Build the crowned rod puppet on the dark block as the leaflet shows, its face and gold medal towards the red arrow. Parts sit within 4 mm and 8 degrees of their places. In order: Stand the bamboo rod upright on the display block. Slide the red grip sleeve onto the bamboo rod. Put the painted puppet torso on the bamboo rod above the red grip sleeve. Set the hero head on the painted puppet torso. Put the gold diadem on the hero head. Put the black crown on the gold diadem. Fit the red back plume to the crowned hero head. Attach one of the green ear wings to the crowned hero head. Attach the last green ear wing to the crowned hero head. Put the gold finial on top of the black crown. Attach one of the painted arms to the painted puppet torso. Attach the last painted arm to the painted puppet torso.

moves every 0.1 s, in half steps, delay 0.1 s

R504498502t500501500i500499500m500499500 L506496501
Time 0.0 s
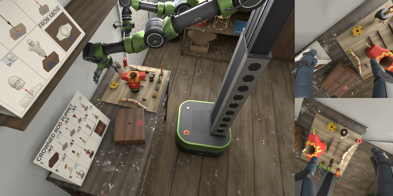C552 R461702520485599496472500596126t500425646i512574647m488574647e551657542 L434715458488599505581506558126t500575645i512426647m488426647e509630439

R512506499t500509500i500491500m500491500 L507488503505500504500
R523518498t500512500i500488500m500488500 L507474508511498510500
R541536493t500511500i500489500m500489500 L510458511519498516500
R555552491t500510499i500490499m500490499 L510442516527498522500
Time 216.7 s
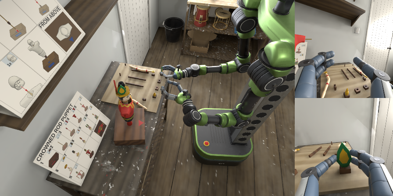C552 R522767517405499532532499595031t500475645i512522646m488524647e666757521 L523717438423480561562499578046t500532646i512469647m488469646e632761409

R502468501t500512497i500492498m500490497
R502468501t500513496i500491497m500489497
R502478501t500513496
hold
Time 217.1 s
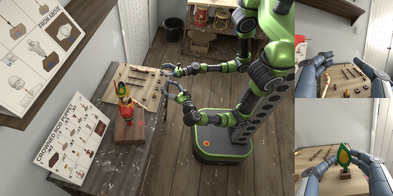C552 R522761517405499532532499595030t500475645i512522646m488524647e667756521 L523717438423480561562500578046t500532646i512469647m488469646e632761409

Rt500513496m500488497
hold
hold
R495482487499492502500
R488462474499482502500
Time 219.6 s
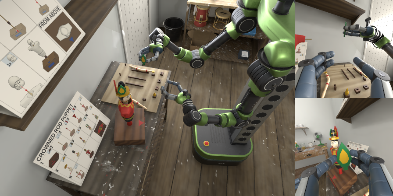C552 R491687463444497417417504556030t500476645i512522646m488524647e581741519 L523717438423480561562499578046t500532646i512469647m488469646e633761409

R464412441497456501500
R466416442497460501500
R474430452498468499500
R481448465500476500500
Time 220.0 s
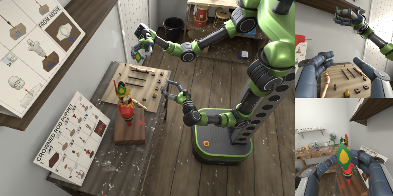C552 R485672452468496405405504532030t500476645i512522646m488524647e562722515 L523717438423480561562499578046t500532646i512469647m488469646e633761409

R492470480500486500500
R497486492
hold
hold
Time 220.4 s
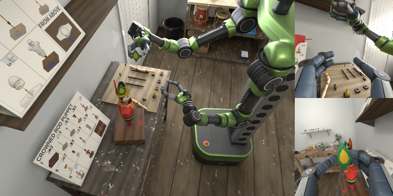C552 R483667448476496403403504524030t500476645i512522646m488524647e555711512 L523717438423480561562499578046t500532646i512469647m488469646e633761409

hold
hold
hold
R503500504
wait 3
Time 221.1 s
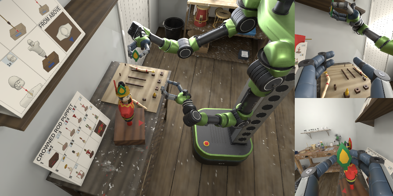C552 R483667448476496403403504524030t500476645i512522646m488524647e556711512 L523717438423480561562499578046t500532646i512469647m488469646e633761409

B501500501
B508497510
B521493527
B534490543
B541488552
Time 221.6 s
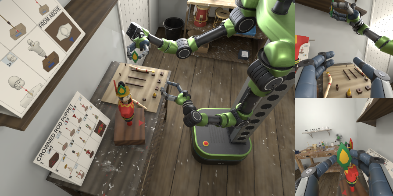C552 R481666443479496402402503520030t500476645i512522646m488524647e550711510 L521717434421480558559500581046t500532646i512469647m488469646e631761410

B541488552
B535490545
B522493530
hold
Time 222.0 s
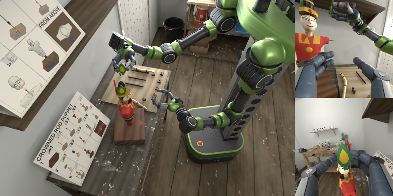C552 R466668423494496400400505506030t500476645i512522646m488524647e527711500 L508718421413481546547499588046t500532646i512469647m488469646e622761412

Rt500512497m500487496
hold
hold
hold
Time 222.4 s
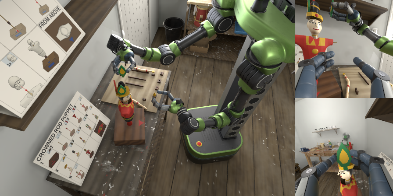C552 R468666420496495400400503504030t500475645i512521646m488524647e525711498 L509717418412480544545500589046t500532646i512469647m488469646e622761413

hold
hold
hold
hold
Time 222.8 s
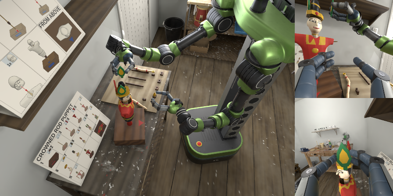C552 R467667420496496400400504504030t500475645i512521646m488523647e525711498 L508717418412480544545499589046t500532646i512469647m488469646e621761413

hold
hold
R497498501500498500500 L494486495498494495500t500506500i500494500m500494500
R496498500500496500500 L487472490497490488500t500511500i500489500m500489500
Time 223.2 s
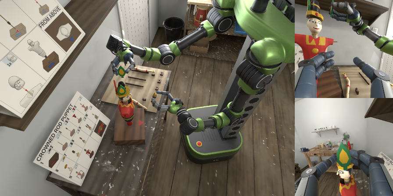C552 R467667420496496400400504504030t500475645i512521646m488523647e525711498 L508717418412480544545499589046t500532646i512469647m488469646e621761413

L478454481496482480500
L469444476496478476500
L464436474493476472500
L461434470493474472500
